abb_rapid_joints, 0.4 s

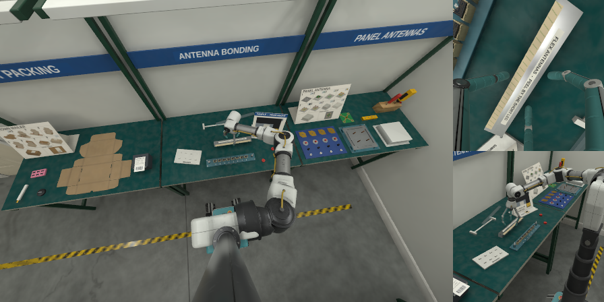R joints 76 30 -99 81 79 -72 53, 640 -160 44, 0 0 -100, 100 1 0, 85, tips 0 -49 200, 42 25 199, -43 25 200. Torso joints 458. Base. Camera 40 -16 1160, 41 -6 -91, -16 -99 0
MoveAbsJ [75.5,30.1,-99.2,81.0,79.0,-72.0,53.0], vmax, fine, tool0;
g_MoveTo 85.5;
Set_thumb [0.0,-49.2,199.6];
Set_index [42.3,24.6,199.4];
Set_middle [-42.7,24.6,199.7];
Set_torso [457.5];
Set_base [0.0,0.0,0.0];

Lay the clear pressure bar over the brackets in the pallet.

MoveAbsJ [73.5,29.3,-100.8,79.5,77.7,-69.1,53.2], vmax, fine, tool0;
g_MoveTo 85.7;
Set_thumb [0.0,-49.0,199.6];
Set_index [42.6,24.9,199.4];
Set_middle [-42.4,24.4,199.8];
Set_base [0.1,0.0,0.0];
